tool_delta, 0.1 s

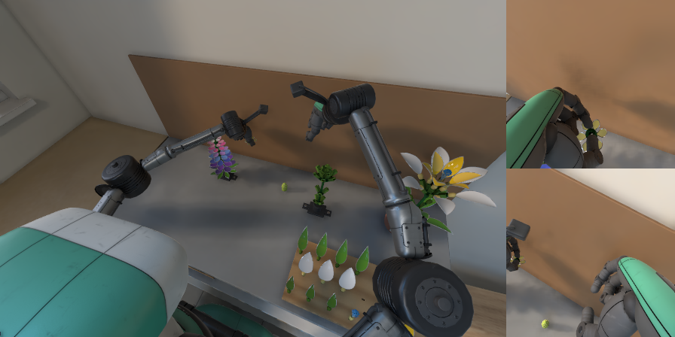R 115 442 491, -30 95 9, 26 0 96, 11, tips 17 28 106, 17 66 108, 6 43 74, -10 40 66, -21 39 59. L -65 594 636, 29 95 10, 35 -1 -94, 4, tips 18 -33 107, 19 -58 108, 7 -45 63, -10 -43 56, -22 -42 51. Base. Camera 761, -7 76 64, 100 10 0

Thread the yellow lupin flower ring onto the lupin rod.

R500500500500500500501t500500500m500500500r500500500l500500500 L491491446498500506496t500493496i501508495m500500500r500500500l501501500 B500500500
